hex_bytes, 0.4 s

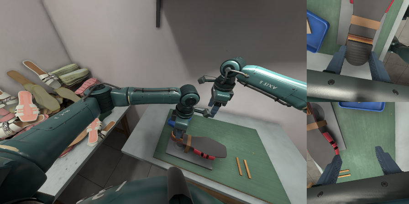R 281 343 360, 0 100 1, 35 -1 94, 68. L 121 414 283, 1 100 0, -35 0 -94, 46. Base. Camera 553, 0 64 77, 100 0 0

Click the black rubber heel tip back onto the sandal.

80080080080080080060D80080080080080080070C800800800
